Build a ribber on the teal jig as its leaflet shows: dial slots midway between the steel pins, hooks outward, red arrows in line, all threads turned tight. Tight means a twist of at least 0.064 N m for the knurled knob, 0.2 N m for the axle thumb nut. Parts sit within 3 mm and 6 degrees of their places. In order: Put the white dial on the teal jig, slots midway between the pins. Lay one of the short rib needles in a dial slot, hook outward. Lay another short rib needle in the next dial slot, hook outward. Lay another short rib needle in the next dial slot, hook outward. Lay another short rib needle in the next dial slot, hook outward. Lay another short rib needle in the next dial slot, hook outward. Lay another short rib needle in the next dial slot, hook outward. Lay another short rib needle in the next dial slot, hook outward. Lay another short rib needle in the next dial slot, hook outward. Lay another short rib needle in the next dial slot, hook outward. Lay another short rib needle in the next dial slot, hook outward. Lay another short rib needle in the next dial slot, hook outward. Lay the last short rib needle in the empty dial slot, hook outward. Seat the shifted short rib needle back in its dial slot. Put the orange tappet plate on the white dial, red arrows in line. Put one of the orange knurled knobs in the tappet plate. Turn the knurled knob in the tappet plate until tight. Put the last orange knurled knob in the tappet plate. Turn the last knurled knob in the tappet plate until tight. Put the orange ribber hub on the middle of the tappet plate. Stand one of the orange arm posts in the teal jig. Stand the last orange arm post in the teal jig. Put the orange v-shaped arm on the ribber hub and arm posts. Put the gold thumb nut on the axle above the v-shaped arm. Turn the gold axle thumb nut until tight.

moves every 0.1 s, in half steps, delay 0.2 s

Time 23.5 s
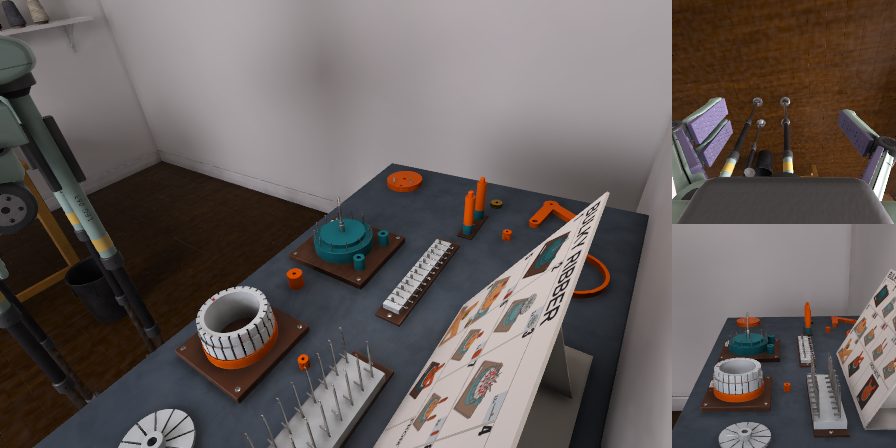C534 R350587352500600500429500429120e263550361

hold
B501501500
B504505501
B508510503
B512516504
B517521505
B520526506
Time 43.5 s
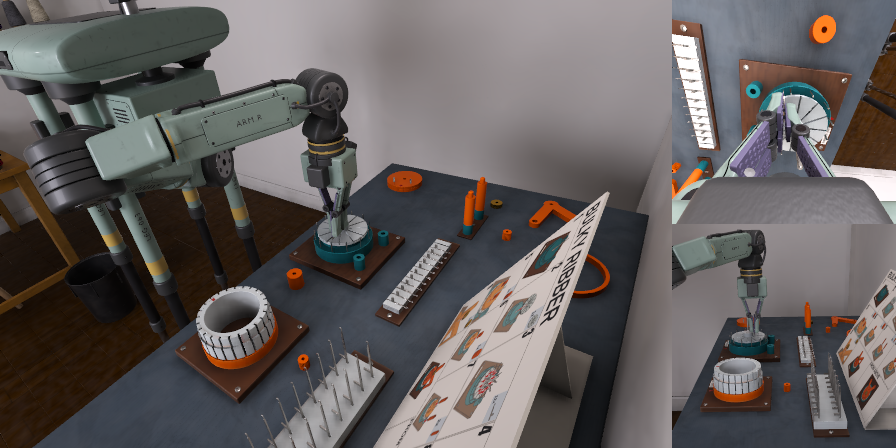C534 R489605405498600496418501558001e410547367

R499506503500502500500
hold
hold
R496502502
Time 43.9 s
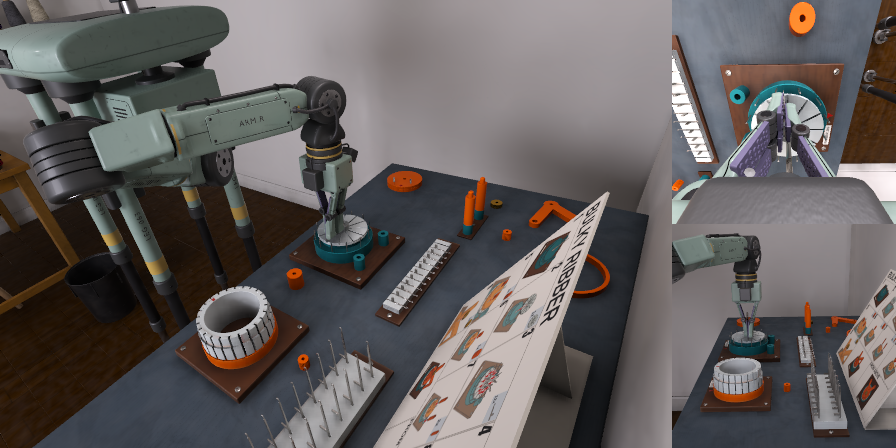C534 R489608406497600495422500562001e410547367

R494504505500502500500
hold
R498500501
hold
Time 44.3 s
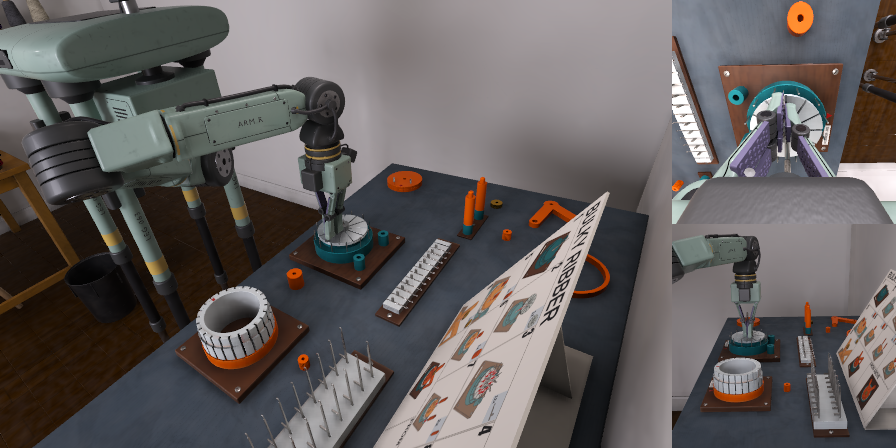C534 R488609407497600496422500563001e410547367

hold
R500500500500498500500
R500500500500496500500
hold
hold
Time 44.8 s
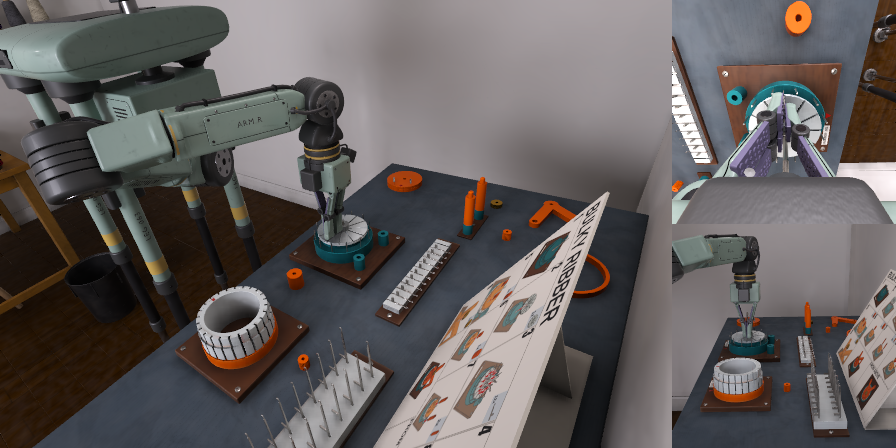C534 R488609407497600496421500562001e410547367

R500502500
R500506500
R500506500
R500504500
hold
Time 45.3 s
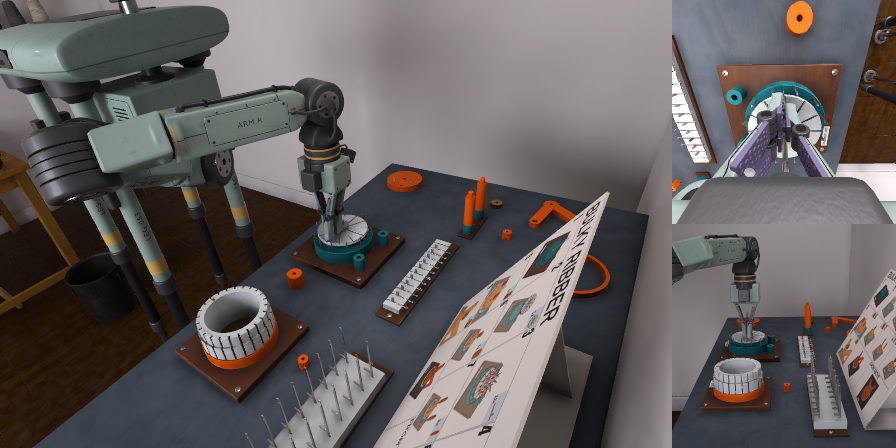C534 R488609407497600496421500562001e410547367

hold
R500500500
R500496500
R502494499
R504496498
R504500498498502501500
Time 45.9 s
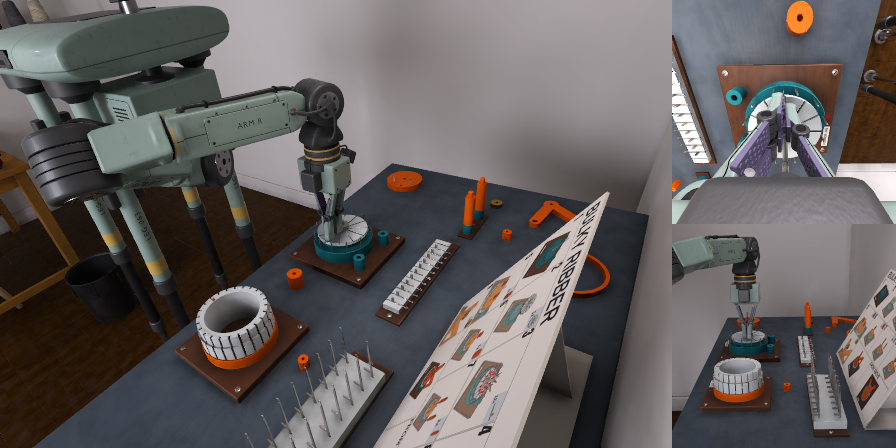C534 R488609407497600496421500562001e410547367

R503500496
hold
R502500499
hold
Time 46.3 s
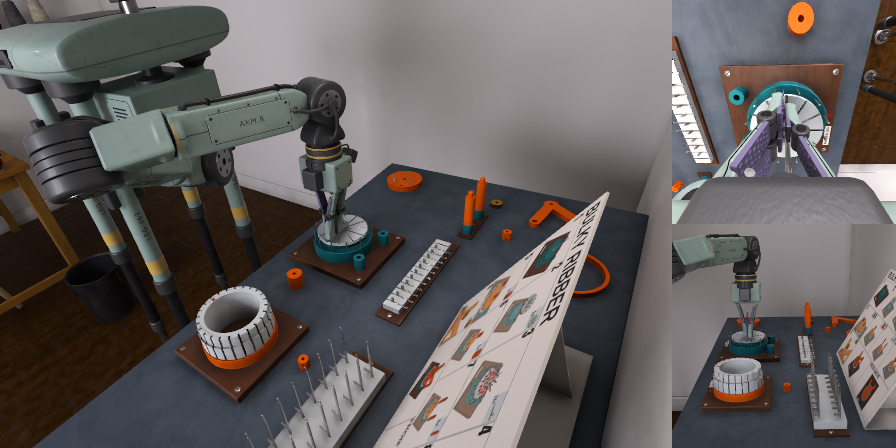C534 R488609406497600495422501562001e411547367

hold
R497500504
R494502505
R495502504
hold
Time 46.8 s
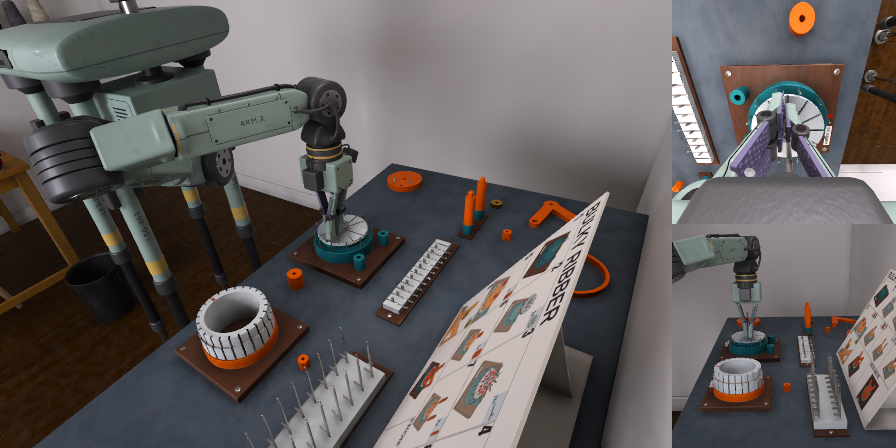C534 R488609407497600495422501562001e411547367

hold
R500500500501496502500
hold
R500500500500496500500
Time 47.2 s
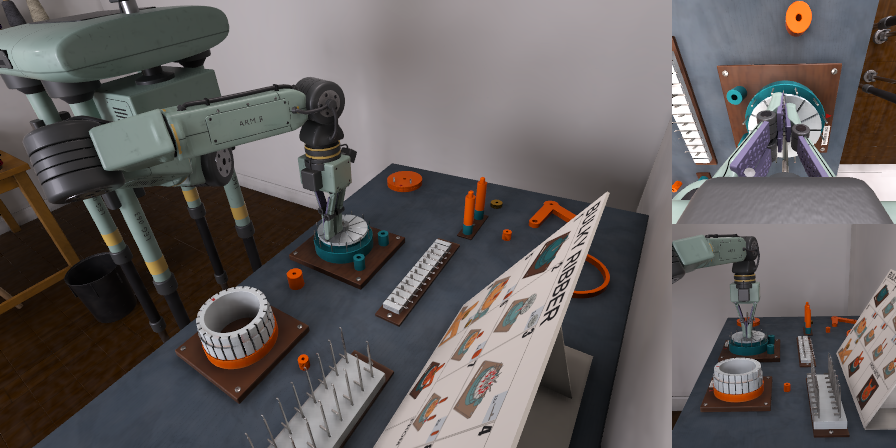C534 R488609407496600495421500562001e411547367

hold
hold
R500500500500504500500
hold
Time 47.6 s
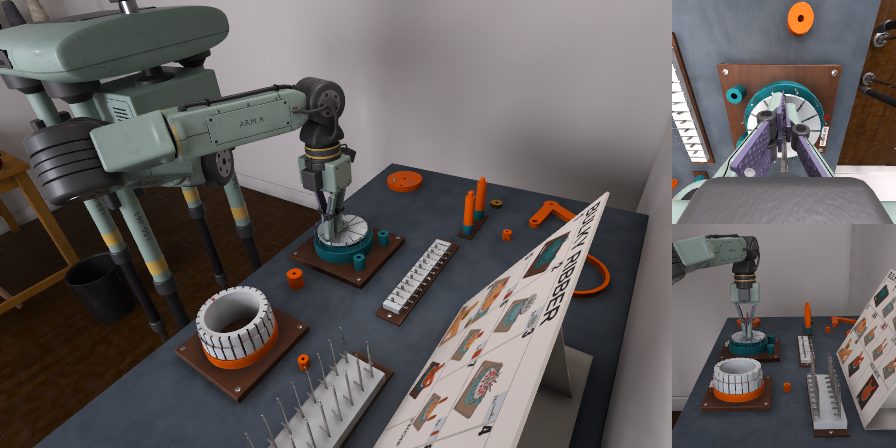C534 R488609407496600495420500560001e411547367

R500500500500504500500
hold
hold
R500502500
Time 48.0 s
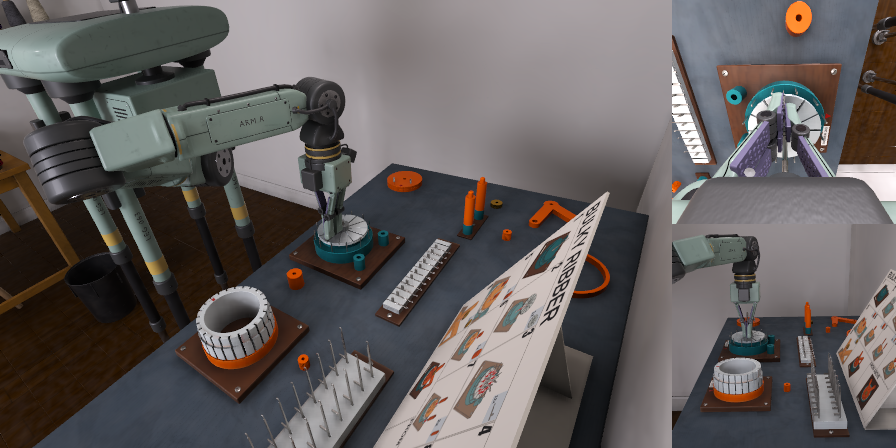C534 R488609407496600495422500562001e411547367

R500504500
R500506500
hold
R500502500
hold
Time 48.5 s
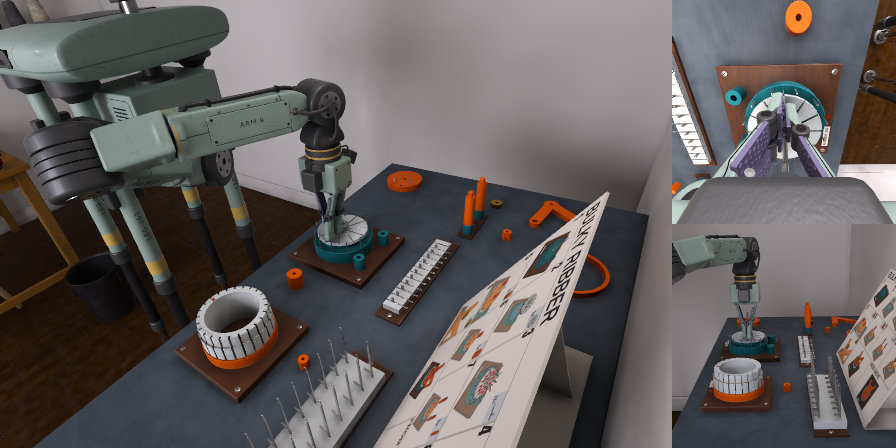C534 R488610407496600495422500562001e411547367

hold
R500500500500500500510
hold
R500500500500500500506
hold
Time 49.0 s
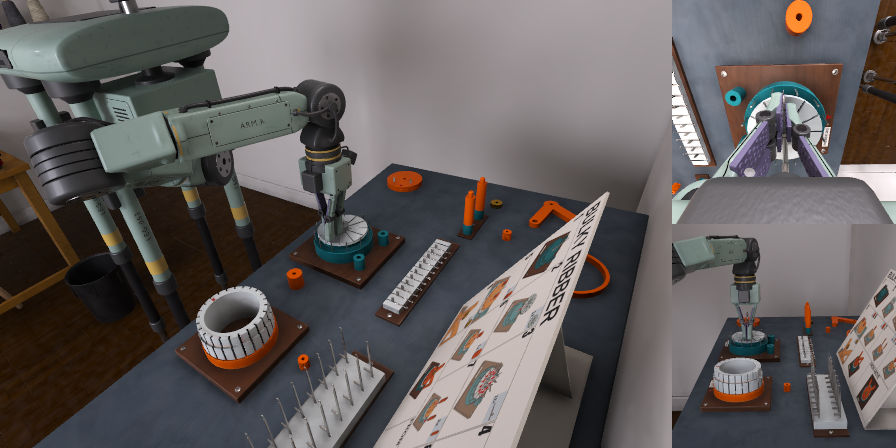C534 R488610407496600495422500562009e411547367

R500502500
hold
hold
hold
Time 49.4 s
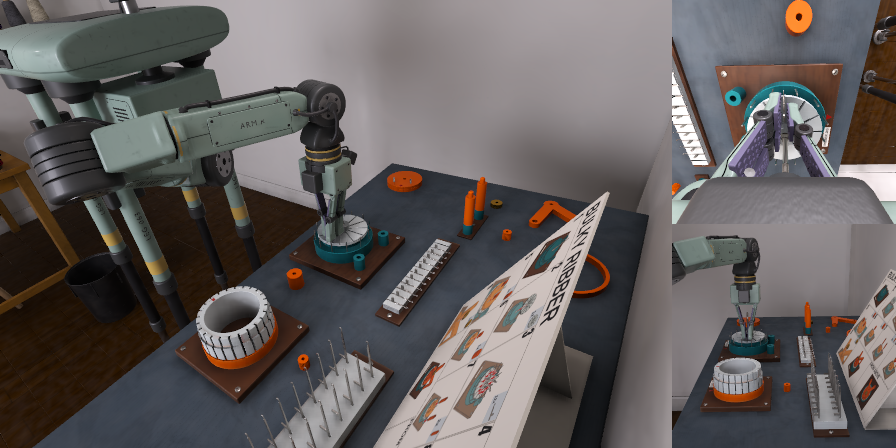C534 R488610407496600495422500562006e411547367

hold
R500496500
R501490497500498500500
R505480488500490500500
R513472476500476500500
R538478464500450500500
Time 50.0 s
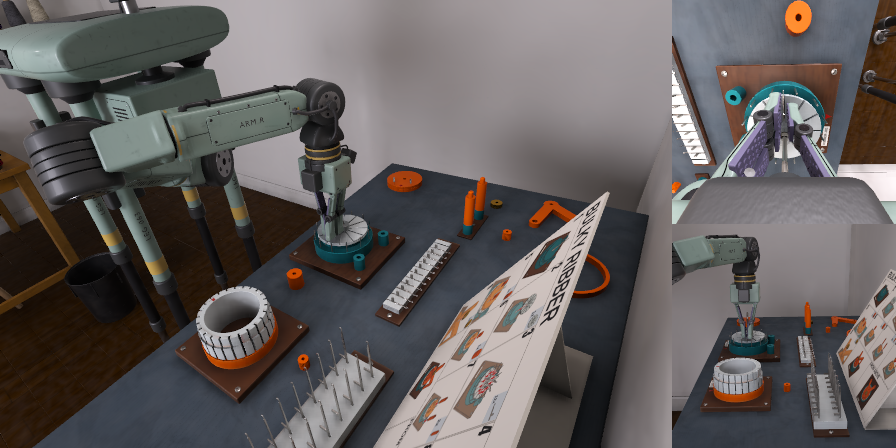C534 R488608407496600495421500561006e411547367

R566490461500428500500e550532484
R588506479501418502500e578534486
R599514498502418499500e594536492
R606520508504416498500e600542496
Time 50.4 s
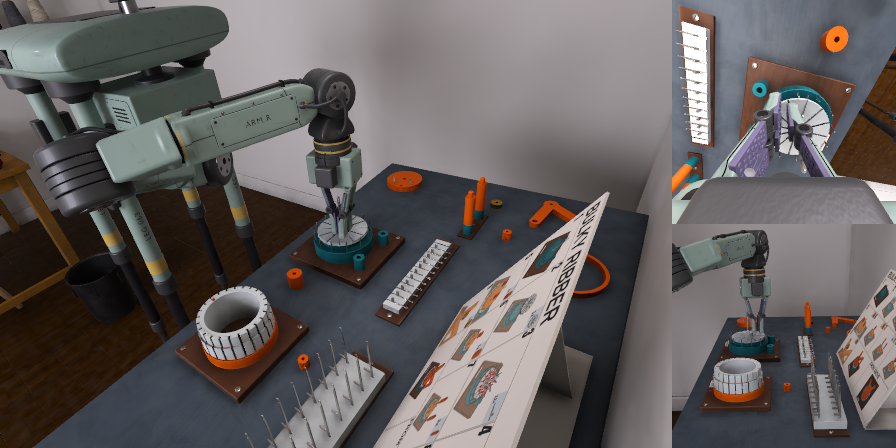C534 R498605400498600495403500526006e420553364

R604522507504420500500e597540502
R604522507503420501500e596536511
R606524508503418501500e596534518
R599526507502422499500e586536521
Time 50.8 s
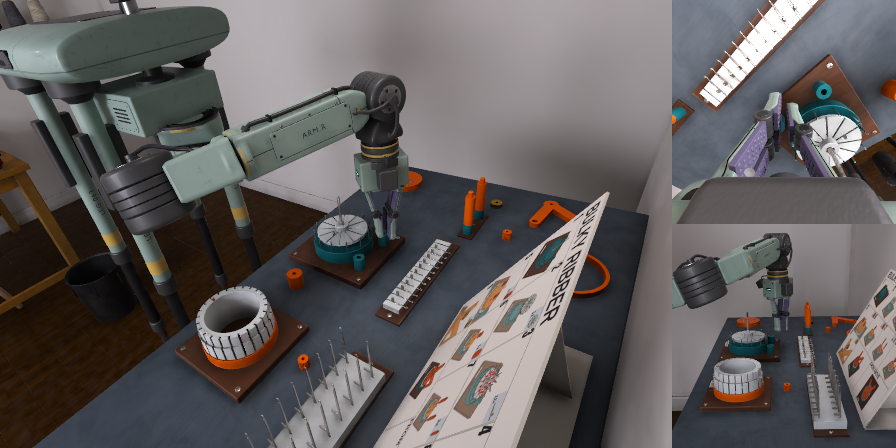C534 R516608401500600497403500474006e436559364

R588528506502432499500e576530523
R557538503502454499500e550528516
R528542502502478499500e521522506
R509530500499492498500e504512500
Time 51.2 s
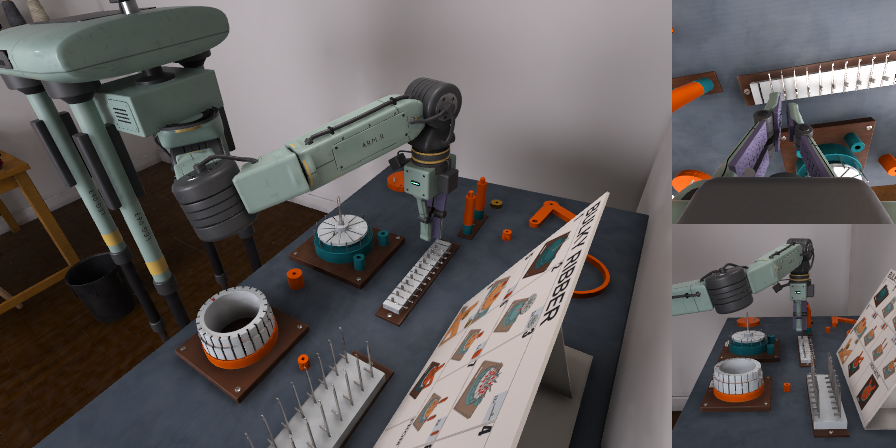C534 R539614402499600500435500424006e457568369

R503514501e499506498
R500506500
R499504498
hold
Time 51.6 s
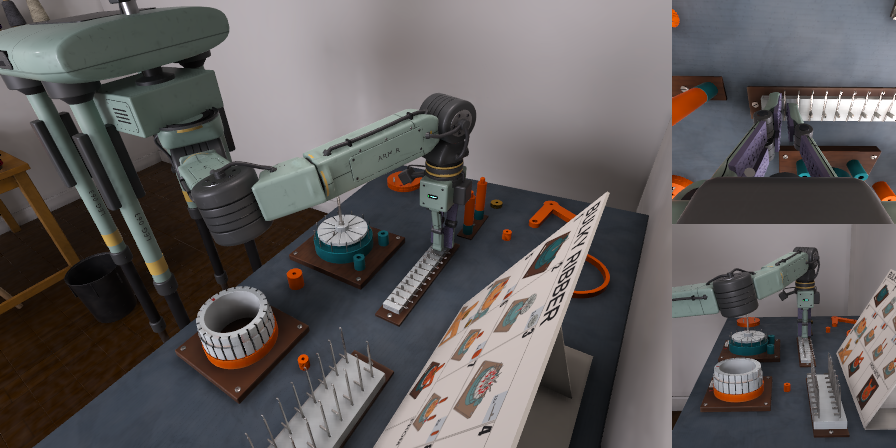C534 R541620402500600500440500420006e458570369

hold
hold
R501500502500500500494
hold
hold
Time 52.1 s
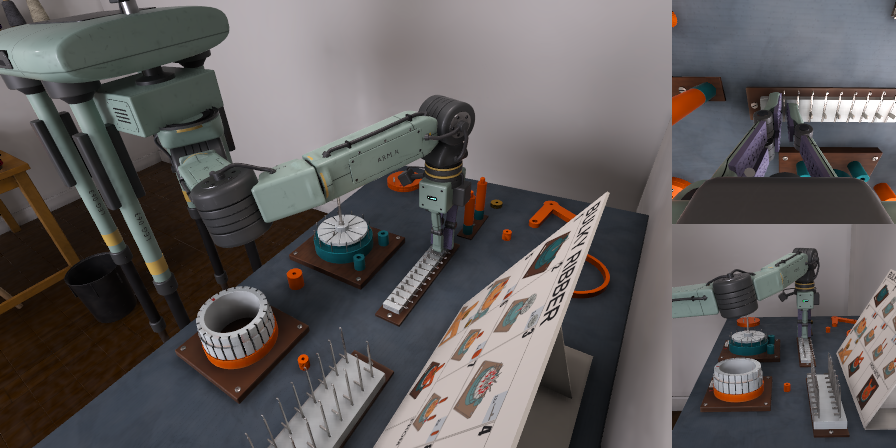C534 R541620402500600500440500420006e457570369

hold
hold
hold
hold
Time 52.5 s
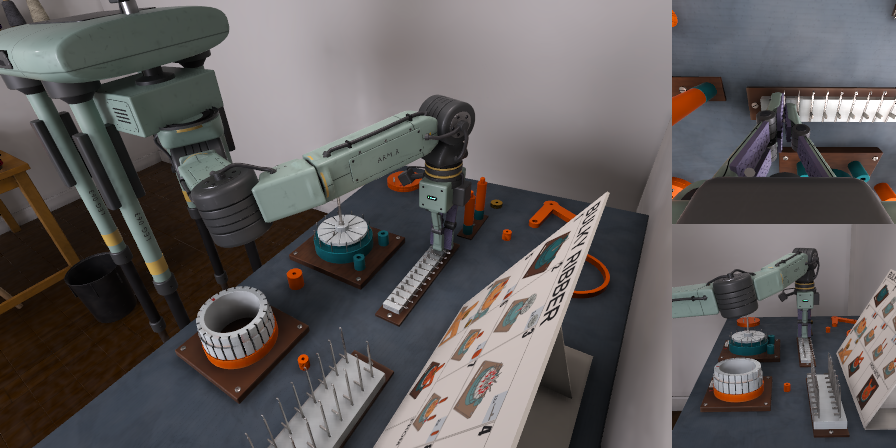C534 R541620402500600500440500420001e458570369

R500496500
R500490500
R500484500
R496472500500504500500
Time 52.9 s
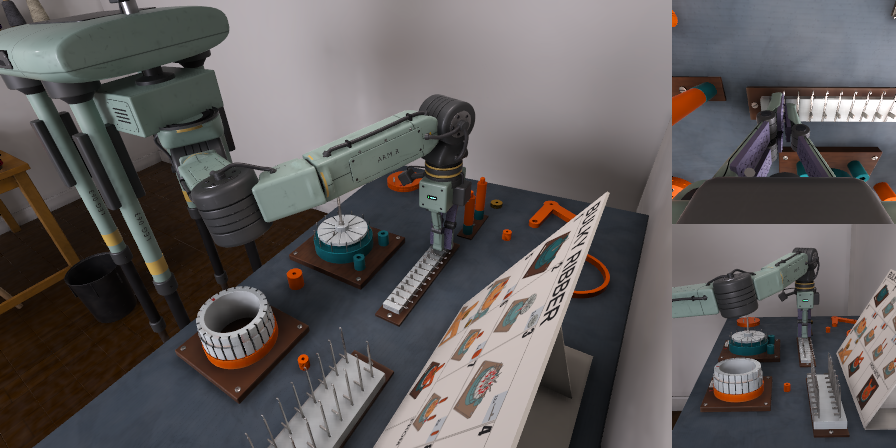C534 R541620402500600500440500420001e458570369

R487454500500510500500
R463444502500524500500
R431446505500546500500e444462485
R405458502500562500500e418462478
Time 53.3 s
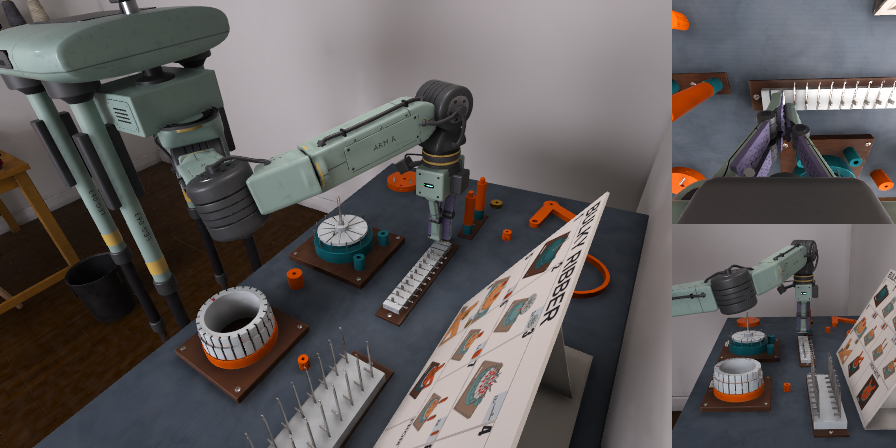C534 R537611402500600500433500426001e455566368

R392472497501568502500e402466477
R389486492503568501500
R392496488502566504500
R395500495499566503500
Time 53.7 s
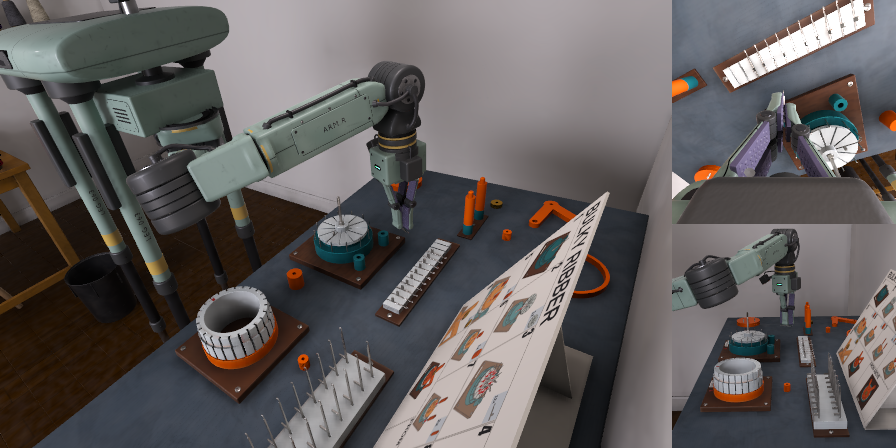C534 R516604402501600499407501464001e435559364

R401504511496566502500
R421512521494554501500e433470508
R452522519495534503500e464476509
R478524513496518502500
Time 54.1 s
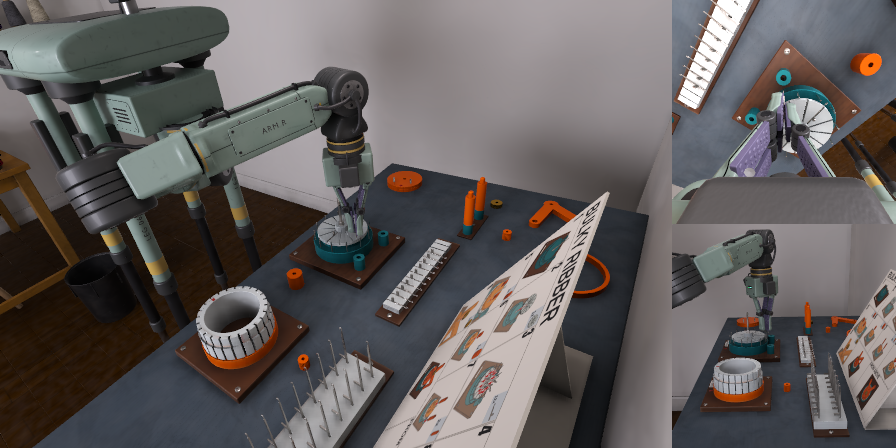C534 R496605403501600496400501507001e417554363

R492516506
hold
hold
hold
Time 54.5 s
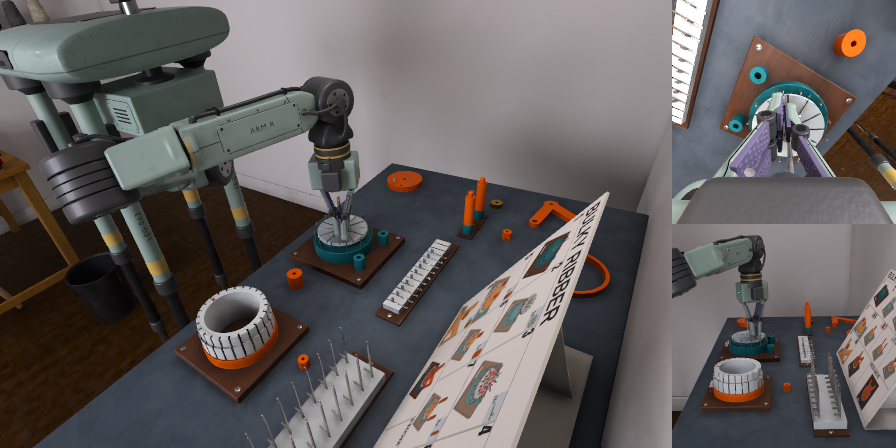C534 R493609405500600494401500515001e415553364

R496502500
R492504502
R492502502
hold
hold
